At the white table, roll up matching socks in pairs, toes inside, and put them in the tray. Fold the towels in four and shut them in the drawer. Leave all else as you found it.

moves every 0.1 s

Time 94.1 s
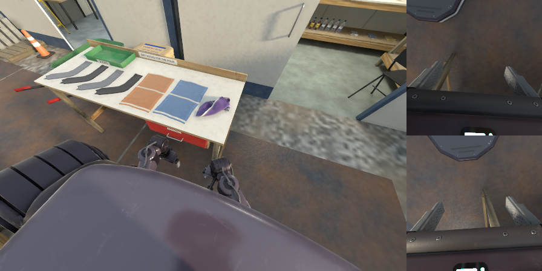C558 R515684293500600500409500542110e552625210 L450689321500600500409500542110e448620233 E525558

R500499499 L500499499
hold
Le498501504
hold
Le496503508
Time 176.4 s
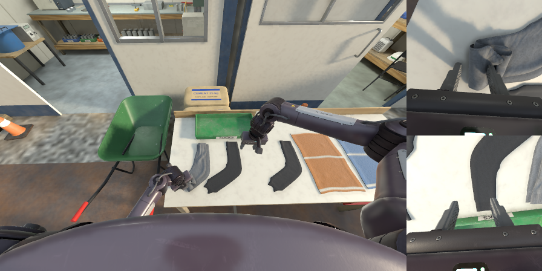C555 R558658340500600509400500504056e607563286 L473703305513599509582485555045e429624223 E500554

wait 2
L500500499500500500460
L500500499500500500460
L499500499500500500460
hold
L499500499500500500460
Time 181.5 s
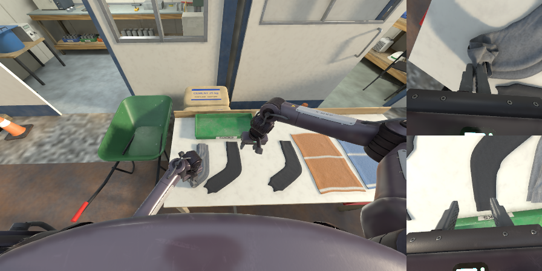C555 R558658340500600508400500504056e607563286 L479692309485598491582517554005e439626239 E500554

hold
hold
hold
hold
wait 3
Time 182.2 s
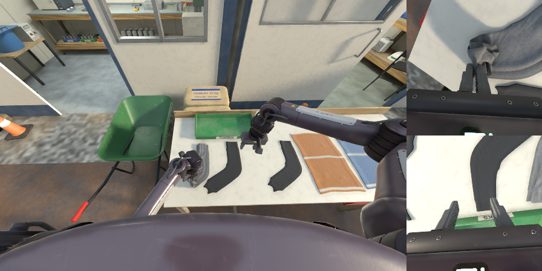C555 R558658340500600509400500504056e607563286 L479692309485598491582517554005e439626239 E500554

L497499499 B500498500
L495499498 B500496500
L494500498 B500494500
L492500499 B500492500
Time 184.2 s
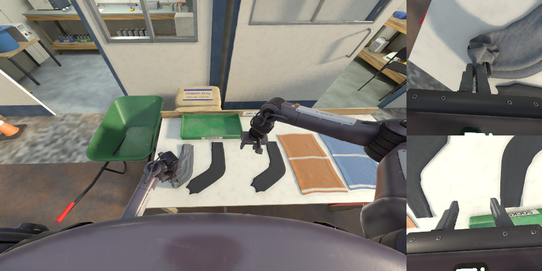C555 R558658340500600509400500504056e606563286 L452692308485598491582517554005e432625230 E500554

L488500499 B501490500
L490499499 B500491500
L491499499 B500492500
L494499498 B500494500
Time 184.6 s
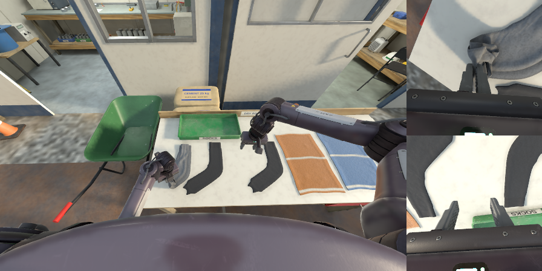C555 R558658340500600508400500504056e607563286 L449692308485598491582517554005e432625229 E500554

L496500498 B500496500
L496500499 B500497500
hold
hold
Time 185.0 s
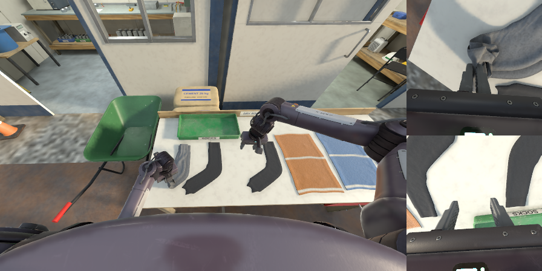C555 R558658340500600509400500504056e607563286 L448692308485598491582517554005e432625229 E500554

hold
hold
hold
hold
hold
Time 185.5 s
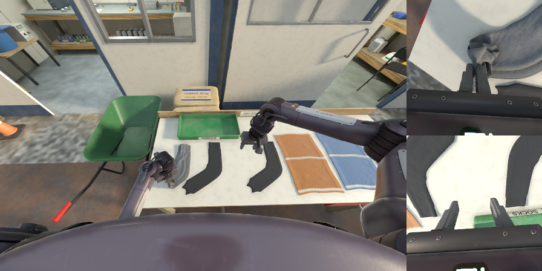C555 R558658340500600509400500504056e607563286 L448692308485598491582517554005e433625229 E500554

L501500501499500502500
L503500502497500504500
L506499505495500506500
L509499506494500508500
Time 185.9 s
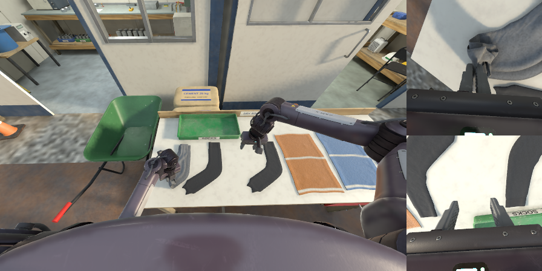C555 R558658340500600509400500504056e607563286 L450692310479597485581526553005e433626233 E500554

L510499507494500510500
L510500507493500511500
L509500507493500510500
L508501506494500509500
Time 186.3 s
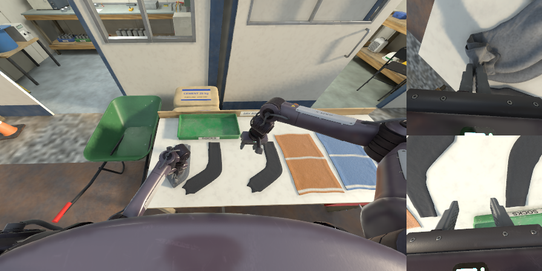C555 R558658340500600508400500504056e607563286 L454693313464590476575544550005e436625246 E500554

L508504505494500509500
L508507505494500508500
L507508505495500507500
L506508505496500507500
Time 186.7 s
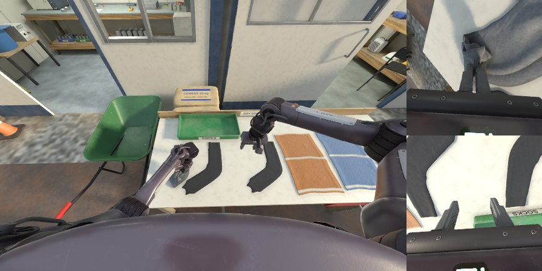C555 R558658340500600509400500504056e607563285 L458696315453582468569557545005e441622258 E500554

L504506503497500506500
L503504502498500504500
hold
hold
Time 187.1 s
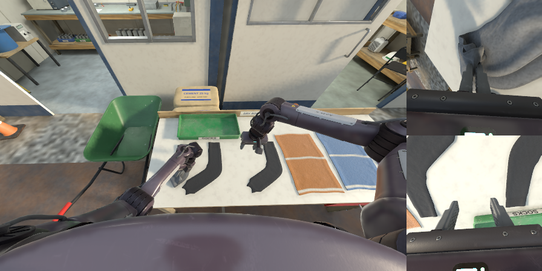C555 R557658340500600509400500504056e607563285 L459698317449579466566561544005e444619264 E500554

hold
hold
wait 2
L497501498499501500500
L495503496
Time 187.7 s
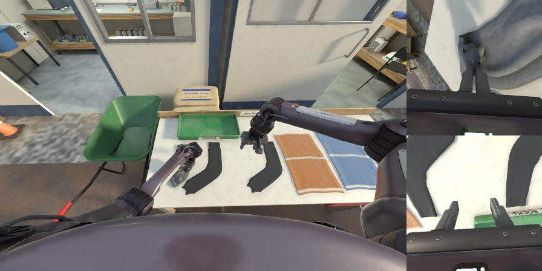C555 R558658340500600509400500504056e607563285 L459698316449579466566562543005e444620264 E500554

L494503496
L495503496
hold
hold
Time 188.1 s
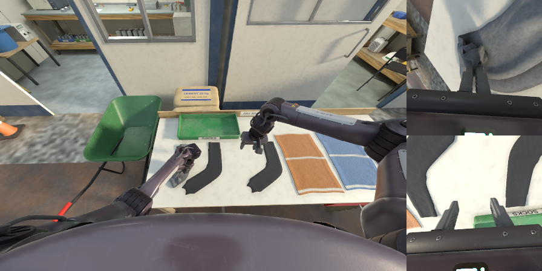C555 R558658340500600509400500504056e607563286 L457699315449579466566562543005e443620264 E500554

hold
hold
L498500498500500500515
hold
hold
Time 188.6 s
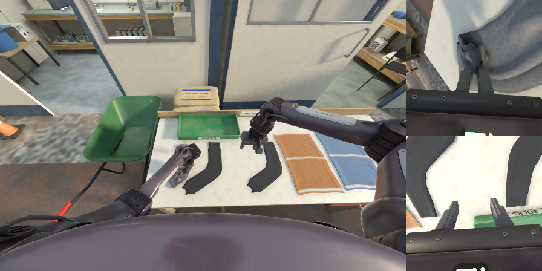C555 R558658340500600509400500504056e607563285 L457700315449579466566562543018e443620264 E500554

hold
hold
hold
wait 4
Le505496509
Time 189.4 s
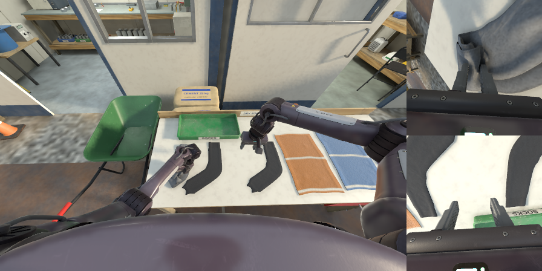C555 R558658340500600509400500504056e607563285 L457700315448579466566562543020e443620264 E500554

hold
Le506494512
L500499499
L502497501501500499500e505496509
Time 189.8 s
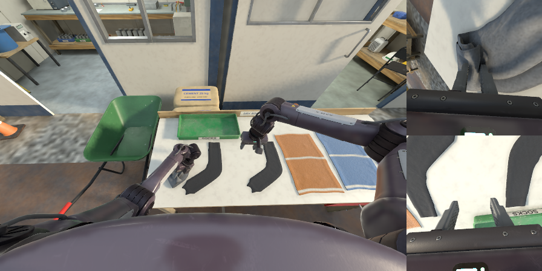C555 R558658340500600509400500504056e607563285 L457699315449579466566562543020e445618267 E500554

L503494501502500498500e503498504
L506490503503499496500e501501497
L507487504504499494500
L505487503505500492500
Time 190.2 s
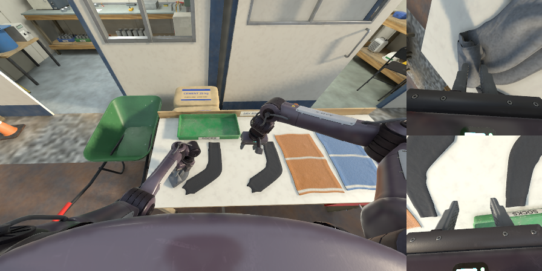C555 R558658340500600509400500504056e607563285 L460695317455584470570554547020e445619264 E500554

L502489501507500490500
L498491498508500488500
L496491497508500488500
L495491496508500487500
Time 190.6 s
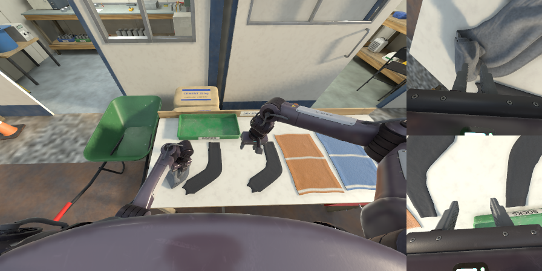C555 R558658340500600508400500504056e607563285 L460691317471594481578535552020e443623253 E500554

L495492496509500487500
L494494496509500487500
L493495495508500487500
L491498493508500487500
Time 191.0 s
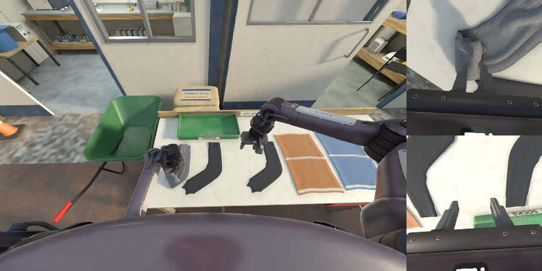C555 R558658340500600508400500504056e607563286 L458688316491599494583511555020e441626241 E500554

L490500492509500487500
L489501492509500487500
L489501492508500487500
L489501492508500487500
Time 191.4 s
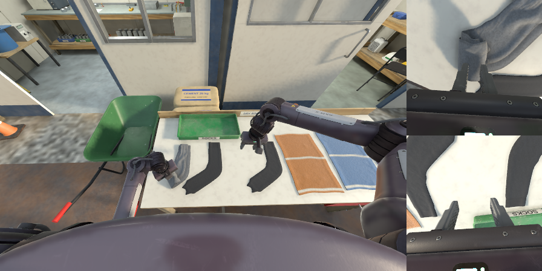C555 R558658340500600509400500504056e607563286 L453689313510599507583488555020e435626230 E500554

L489501491509500487500
L490501491509500487500
L490500492509500487500
L490499492509500487500
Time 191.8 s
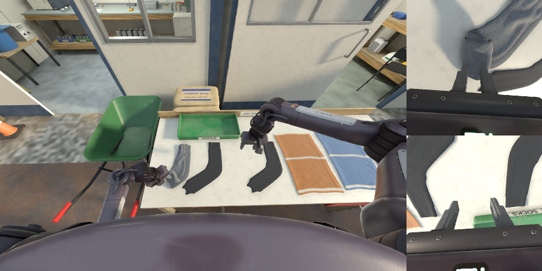C555 R558658340500600509400500504056e607563286 L449689309530593520578464551020e428623219 E500554

L490499492508500488500
L492499494506500491500
L495500496505500494500
L497500497503500496500
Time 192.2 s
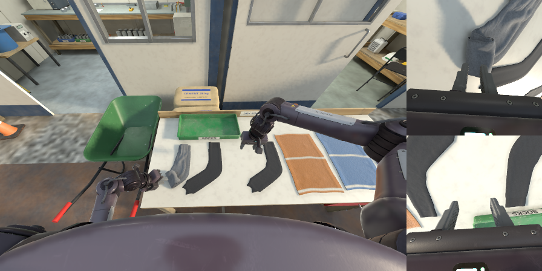C555 R558658340500600509400500504056e607563286 L446689307541587528573451548020e426621213 E500554

hold
hold
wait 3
L501500499
hold
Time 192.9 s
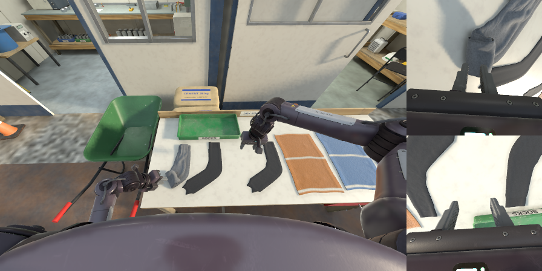C555 R558658340500600509400500504056e607563286 L446689307542587528572450547020e426621213 E500554

hold
hold
L501502500498500503525
L503505502495500506500
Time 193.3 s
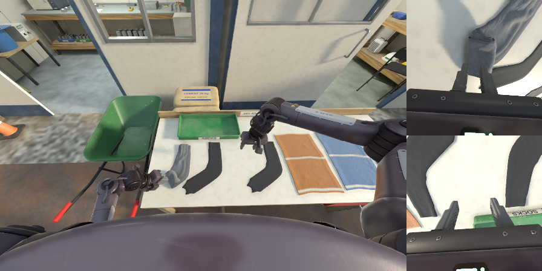C555 R558658340500600509400500504056e607563286 L446690307539588526574453549020e426621213 E500554

L504508504494500509500
L504510505492500512500
L504510505491500513500
L504510505492499512500
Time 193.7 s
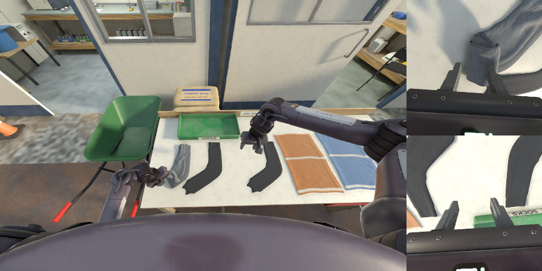C555 R558658340500600508400500504056e607563286 L448695310523596515580473553045e426623220 E500554

L503511503494500509500
L502512502496500506500e501502512
L502513501
L502513500500500501500
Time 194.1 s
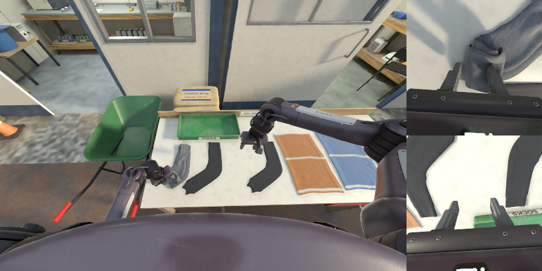C555 R558658340500600509400500504056e607563286 L449700311515598509582482555045e425624225 E500554

L500510500
L500508500
hold
L500502499
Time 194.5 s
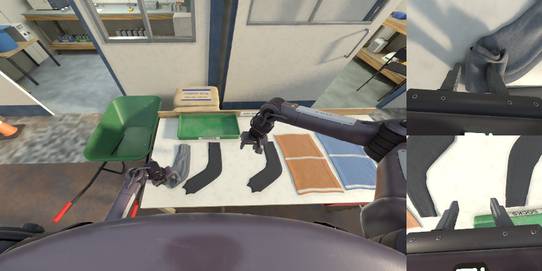C555 R558658340500600509400500504056e607563286 L450703312515598510582482554045e424623226 E500554

hold
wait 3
L501501499500500499488
L502502499501500498500
L502502500502500497500
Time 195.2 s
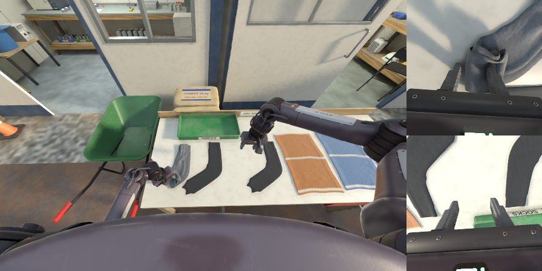C555 R558658340500600508400500504056e607563286 L450703312517598511581479554043e424623226 E500554

hold
L500502499501500499500
L500502498
hold
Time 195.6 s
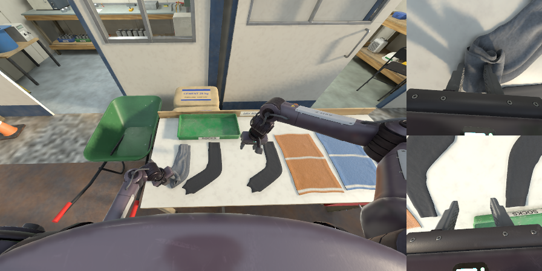C555 R558658340500600509400500504056e607563286 L451703312519597513581477554033e423623225 E500554

hold
hold
hold
L500502498500500498490
L500502499501500496500
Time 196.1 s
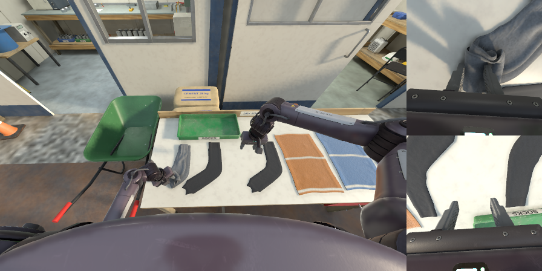C555 R558658340500600509400500504056e607563286 L451703312521597514581474554033e423623225 E500554

L501502499502500496500
L501502498502500496494
hold
hold
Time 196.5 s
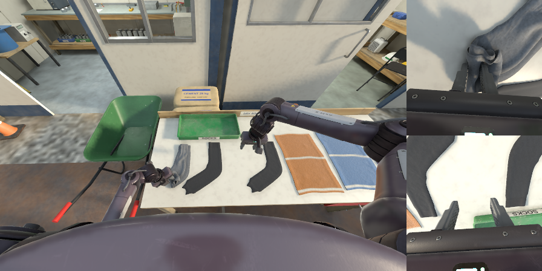C555 R558658340500600509400500504056e607563286 L451703313526595517579469553021e423623224 E500554

L499502498500500500500
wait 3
L499502498500500500493
L500502498501500498500
L500502498503500495500
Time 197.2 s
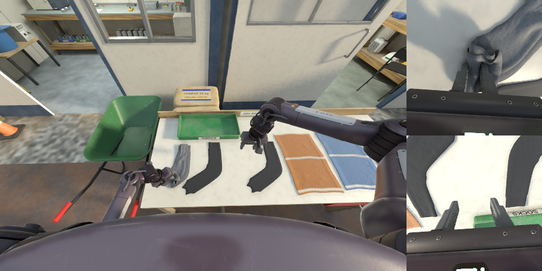C555 R558658340500600509400500504056e607563286 L451703313528594518579467552021e423623223 E500554

L500502498504500494490
L500502498504500495500
L500502498502500497500
hold
